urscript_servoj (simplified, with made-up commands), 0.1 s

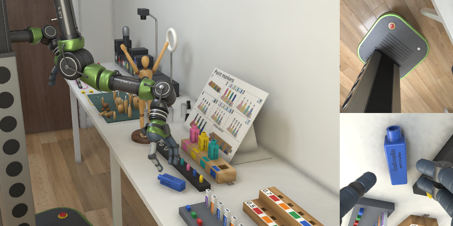R joints 57 1 83 -44 -85 -59, 231 -624 76, 7 -31 -95, 97 22 0, 46, tips 0 -32 146, 12 30 146, -12 31 147. L joints -2 -43 132 34 -67 119, 235 160 169, 0 0 -100, 57 -82 0, 126, tips 0 75 145, 12 -74 147, -12 -74 147. Torso joints 754. Base. Camera -507 -1597 697, 57 74 -34, 79 -61 1
right: servoj([0.9980, 0.0108, 1.4552, -0.7640, -1.4881, -1.0307])
right: rq_move(162)
right: set_thumb([0.000, -0.032, 0.146])
right: set_index([0.012, 0.030, 0.146])
right: set_middle([-0.012, 0.031, 0.147])
left: servoj([-0.0286, -0.7469, 2.3033, 0.5934, -1.1681, 2.0796])
left: rq_move(0)
left: set_thumb([0.000, 0.075, 0.145])
left: set_index([0.012, -0.074, 0.147])
left: set_middle([-0.012, -0.074, 0.147])
set_torso([0.754])
set_base([0.000, 0.000, 0.0000])

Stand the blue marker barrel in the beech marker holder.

right: servoj([0.9500, -0.0908, 1.4777, -0.8819, -1.3340, -0.7624])
right: set_thumb([0.000, -0.032, 0.145])
right: set_index([0.012, 0.031, 0.146])
set_base([0.000, 0.000, -0.0004])
